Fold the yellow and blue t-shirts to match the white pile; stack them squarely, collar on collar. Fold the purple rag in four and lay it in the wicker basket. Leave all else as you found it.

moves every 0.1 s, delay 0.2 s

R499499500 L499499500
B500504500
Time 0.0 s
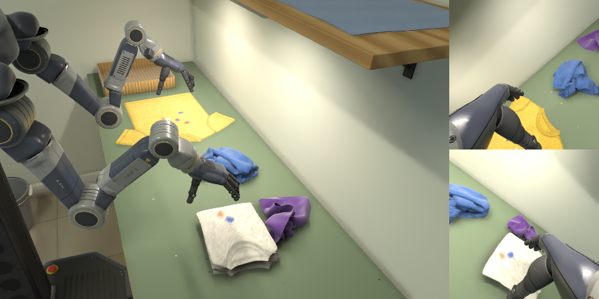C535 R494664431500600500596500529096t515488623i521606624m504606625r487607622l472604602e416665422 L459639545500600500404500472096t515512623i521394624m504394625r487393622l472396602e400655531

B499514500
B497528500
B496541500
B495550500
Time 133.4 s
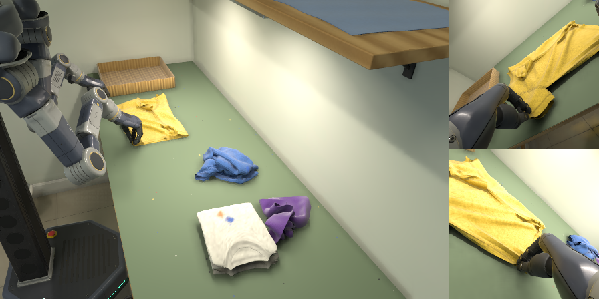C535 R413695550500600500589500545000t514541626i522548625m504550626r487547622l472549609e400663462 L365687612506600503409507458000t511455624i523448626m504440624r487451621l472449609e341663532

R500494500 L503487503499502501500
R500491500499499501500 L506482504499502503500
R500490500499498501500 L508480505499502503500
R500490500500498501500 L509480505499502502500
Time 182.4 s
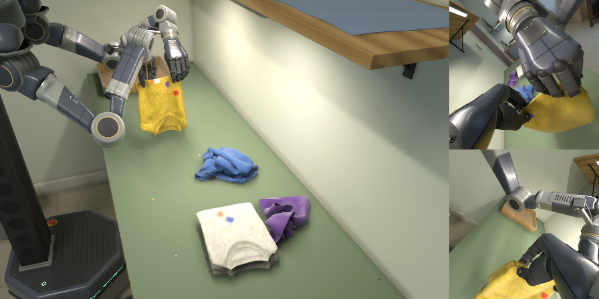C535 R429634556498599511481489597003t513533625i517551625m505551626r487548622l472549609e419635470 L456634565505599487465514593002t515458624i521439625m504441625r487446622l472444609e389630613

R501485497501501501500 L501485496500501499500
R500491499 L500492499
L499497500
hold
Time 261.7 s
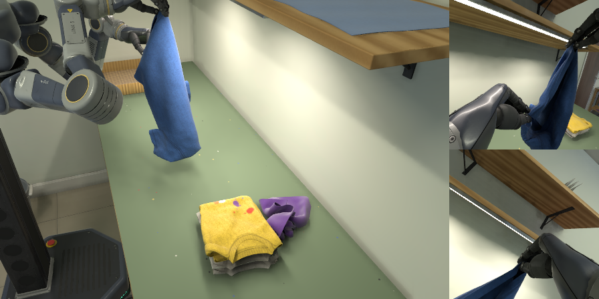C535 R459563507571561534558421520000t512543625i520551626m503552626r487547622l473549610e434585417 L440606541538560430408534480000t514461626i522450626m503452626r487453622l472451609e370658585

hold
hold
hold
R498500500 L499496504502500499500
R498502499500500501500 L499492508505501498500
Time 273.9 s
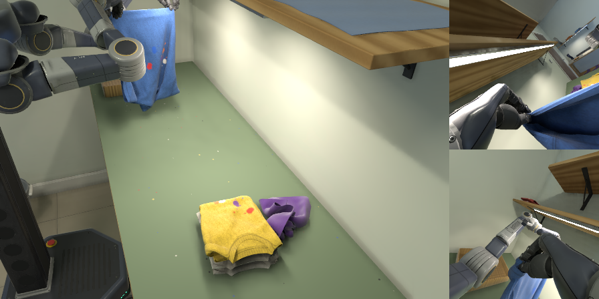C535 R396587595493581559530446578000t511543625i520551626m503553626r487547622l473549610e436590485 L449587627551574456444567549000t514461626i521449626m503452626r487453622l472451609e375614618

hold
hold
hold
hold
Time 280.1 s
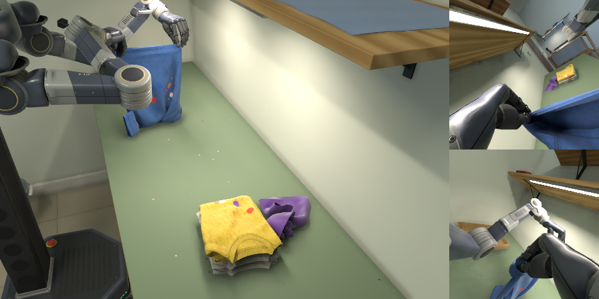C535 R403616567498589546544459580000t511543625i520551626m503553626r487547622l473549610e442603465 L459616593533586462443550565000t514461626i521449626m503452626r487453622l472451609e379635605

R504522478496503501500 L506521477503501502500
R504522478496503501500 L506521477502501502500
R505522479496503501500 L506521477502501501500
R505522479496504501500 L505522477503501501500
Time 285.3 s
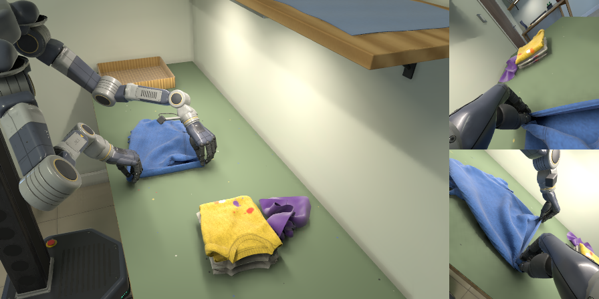C535 R425692488506600504587493548000t512544624i520552626m503553626r487547622l473549610e410625397 L484692510513598484438521576000t514460626i521449626m503452626r487453622l472451609e391650565

Rt504510496i500493497m501498498r500504500l499504500 Lt502485495i499505498m501501498r500495500l499495501
Rt504496499i501506500m501506499r500511500l498514501 Lt501500498i500492501m501490500r499486501l499489501
Rt503485500i500510499m501512499r500516501l499519501 Lt501510499i500487500m501490498r500484500l500485500
Rt503484500i500515500m501512499r501510500l500514500 Lt501512498i500485499m501485499r501490499l500488500
Rt501487500i500511499m500508500r500509500l501507499 Lt501512499r501493499
Rt500495500i500504500m500502500 Lt500505500i500495499m500494501l501495500
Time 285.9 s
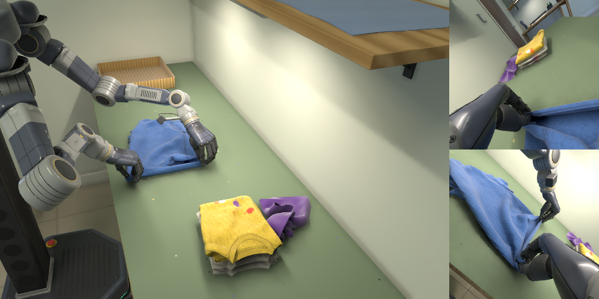C535 R424692487506600504587493549009t515536624i521559626m504561625r487560622l471564611e410625397 L484692510513598484438521576007t515465625i521442627m504443625r487439622l472439610e391650565

hold
Ri500498500
Lt500499500
hold
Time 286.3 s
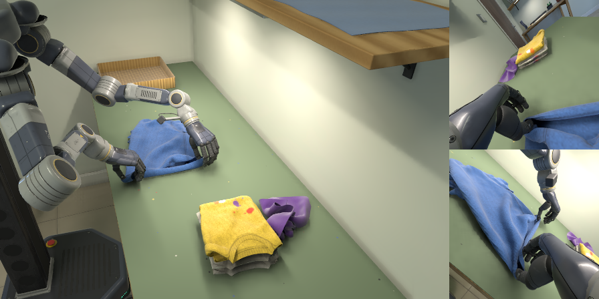C535 R424692487506600504587493549022t515528624i521566625m504565625r487566622l472568610e410625397 L484692510513598484438521576023t515472624i521434625m504435626r488435621l473432610e391650565

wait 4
R499492501 L499492500
R499484501500498500500 L500484499
R498478501500497500500 L500477500
R498474501500496499500e507480497 L499474501500499500500
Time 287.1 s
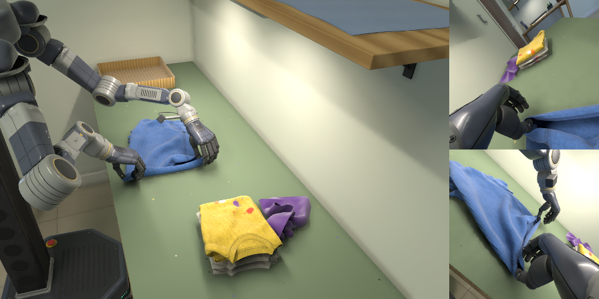C535 R424689488506600504587493550022t515528624i521565625m504565625r487566622l472568610e411623396 L485689509513598484439521576022t515472624i521434625m504435626r488435621l473432610e392650566

R499475502502493498500e504474494 L499474502499498499500
R499478502504489497500 L499475504498497498500
R499479503504487497500 L498477507498496498500e499499509
R499480504504487497500 L497478509498496498500
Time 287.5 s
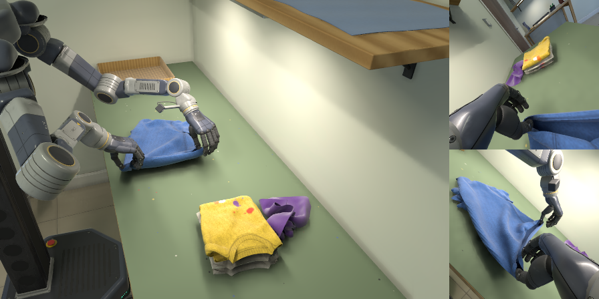C535 R424678488508599507580489559022t515528624i521565625m504565625r487566622l472568610e411612393 L485678510515597483437523574022t515472624i521434625m504435626r488435621l473432610e392649568

R499481505505487497500 L497478512498496498500
R500481506505487497500 L496479515498496498500
R500482507505487496500 L495480518498497498500
R501483508505487496500 L495481521498497498500
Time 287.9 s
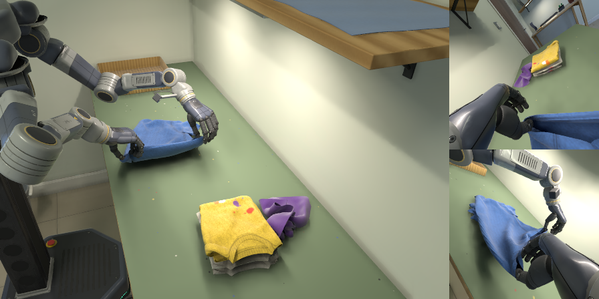C535 R425669491510598516566482573022t515528624i521565625m504565625r487566622l472568610e408598389 L484668515519596481433527569022t515472624i521434625m504435626r488435621l473432610e390649572

R501485508504487497500 L494482523498496498500
R502487509504487497500 L493483525498496498500
R502488511505487497500 L493485528498496498500
R502489512505488497500 L493486530498496498500
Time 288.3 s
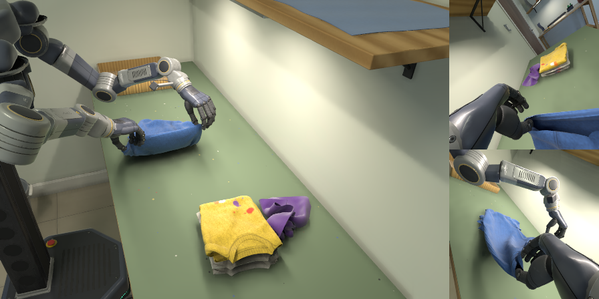C535 R426663494511596524549473583022t515528624i521565625m504565625r487566622l472568610e407587389 L482660525524595479430532564022t515472624i521434625m504435626r488435621l473432610e386651576

R502492513505488497500 L492488532498497498500
R503494513504487496500 L492489533498497498500
R503496510503490497500 L492493528498497498500
R501498507503493498500 L494495521499498499500
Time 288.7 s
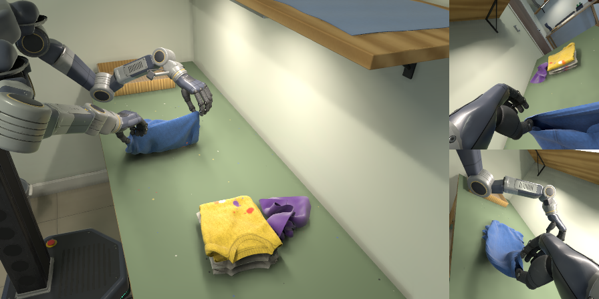C535 R427659500510594533530465589022t515528624i521565625m504565625r487566622l472568610e409584391 L479655539528593478428536559022t515472624i521434625m504435626r488435621l473432610e381653580

R499499504 L497497511500499500500
R499500501 L499498503
R500500500500500500500 Lt499500500
hold
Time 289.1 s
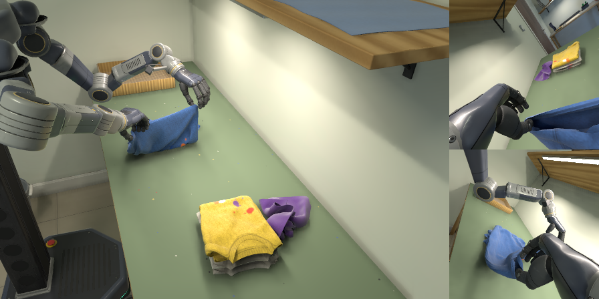C535 R428658502510593536524462590022t515528624i521565625m504565625r487566622l472568610e411585392 L478653544530593477427537557022t515472624i521434625m504435626r488435621l473432610e379654582

hold
hold
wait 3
R498503500 L501504497500500499500
R497507498501499501500 L503510492501500498500
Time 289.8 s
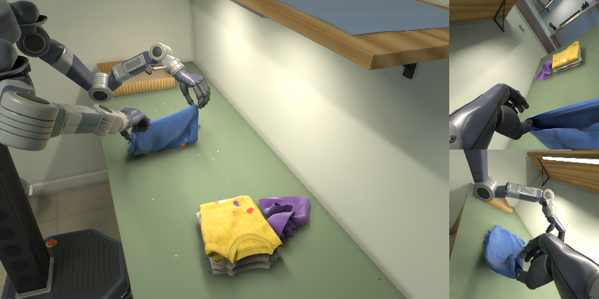C535 R428659502510593536524463590022t515528624i521565625m504565625r487566622l472568610e411585392 L478653544529593477427537557023t515472624i521434625m504435626r488435621l473432610e380654582

R498511496502499502500 L506515487502500497500
R498514495502499503500 L508519484502500497500
R498515495501499503500 L508520483502500497500t500499500
R498514495501499502500 L508519483502500496500
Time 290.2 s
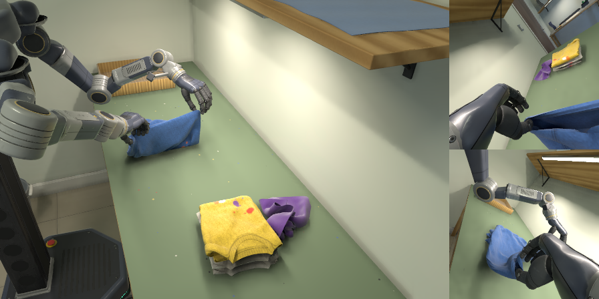C535 R427663501506592538524461589022t515528624i521565625m504565625r487566622l472568610e409590390 L481660539533592479428538558023t515472624i521434625m504435626r488435621l473432610e379656579

R498514495502499502500 L508519483502500496500
R498514495502498503500 L507518483503500496500
R499515494501498503500 L507517483503500497500
R500515494501499502500 L507517482502500497500e503500495
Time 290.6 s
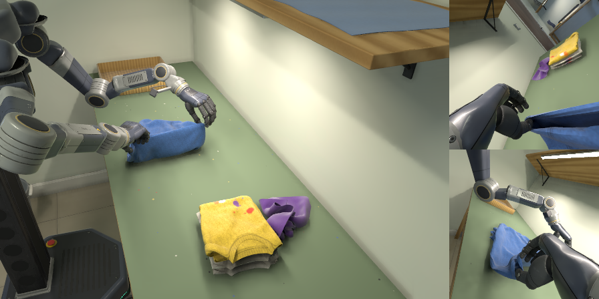C535 R427670499502591541524460588022t515528624i521565625m504565625r487566622l472568610e408596389 L486669532538591483430540560022t515471624i521434625m504435626r488434621l473432610e379658575

R500515494501499503500 L507517481502500497500
R500515494501499503500 L507516480503500497500t499500500
R500515494501498503500 L507516479503501497500
R501515493501498503500 L506516479502501497500
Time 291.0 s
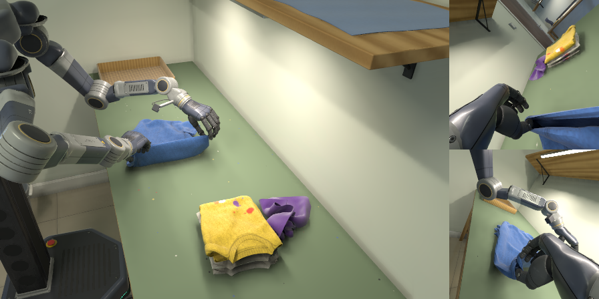C535 R427677496497590543524459588022t515528624i521565625m504565625r487566622l472568610e407600388 L489677523541590487432540561022t515471624i521434625m504435626r488434621l473432610e380657571

R501514494500499503500 L506515481502500497500t500501500
R501512495500499503500 L506512484503500497500
R500509497501498503500 L505508488503501497500
R499507498 L504506492502501497500
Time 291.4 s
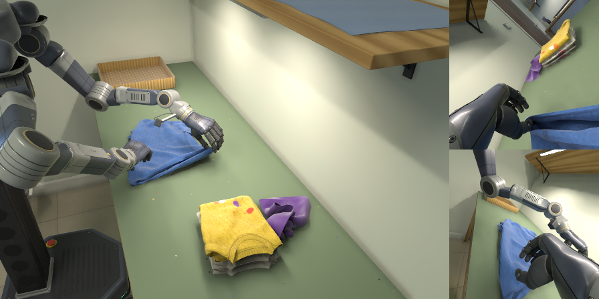C535 R428683493492590544524459588022t515528624i521565625m504565625r487566622l472568610e408603389 L493683514544589490434540563023t515472624i521434625m504435626r488434621l473432610e383657567

R499505499500500501500 L504505495501500498500t500499500
R499504500500500501500e500504500 L505504497501499499500
R499503500e500505501 L506503498501499499500
R499503499500500501500e501504502 L506502499
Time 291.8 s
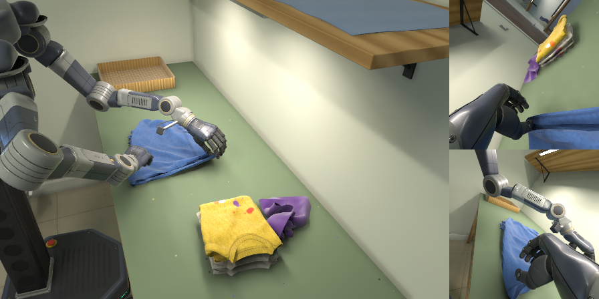C535 R428686492489589544524459588022t515528624i521565625m504565625r487566622l472568610e408605389 L496686512547588492435540565023t515472625i521434625m504435626r488434621l473432610e385656565

R498503500 L507501499500499499500
R498502500500499500500 L508501500501499498500
R499501500500499500500 L508502501
R499501500500500501500 L508501502501500499500
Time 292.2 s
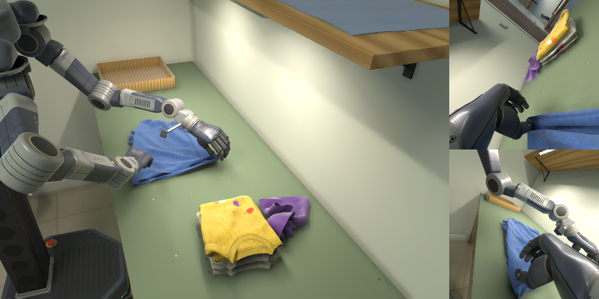C535 R427688492488589544523459588022t515528624i521565625m504565625r487566622l472568610e408606389 L499687511548587494435541564023t515472625i521434625m504435626r488434621l473432610e388653564

R499500500500500501500 L506500502
L504499501
hold
R498500501
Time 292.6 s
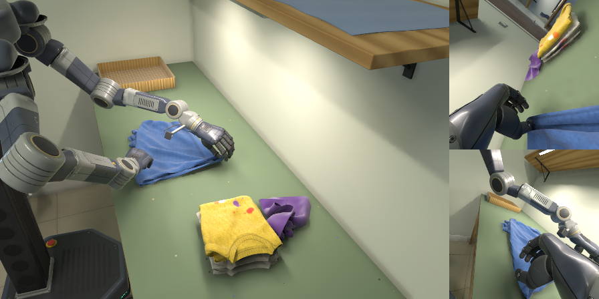C535 R427688492487589545524459588022t515528624i521565625m504565625r487566622l472568610e408606390 L503688512549587494435540565023t515472625i521434625m504435626r488434621l473432610e391651563

hold
Lt500499499
L499499501
R499498500t500495500i500505500m500505500r500505500l500505500 L499498501t500503500i500496501m500496500r500495500l500496500
R497492499498502499500t500494500i500506500m500507500r500506500l500506500 L497493501499500502500t500507500i500494500m500493500r500493500l500494500
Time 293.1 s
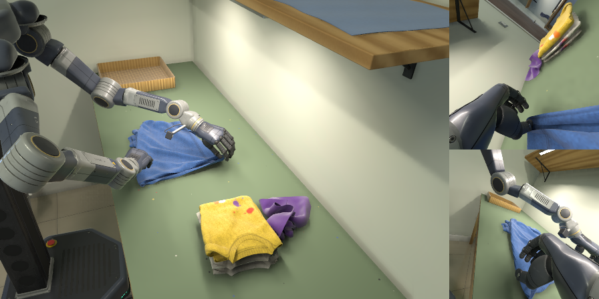C535 R427688492487589545524459588022t515528624i521565625m504565625r487566622l472568610e408606390 L503688512549587494435540565022t515472624i521434625m504435626r488434621l473432610e391651563

R494486499495504498500 L494488502498501504500t500508500
R493480500494506497500t500497500i500503500 L490482504497502506500t500504500m500497500
R494476502493508496500 L488477506496501508500
R495477505494508497500 L487476510497497507500
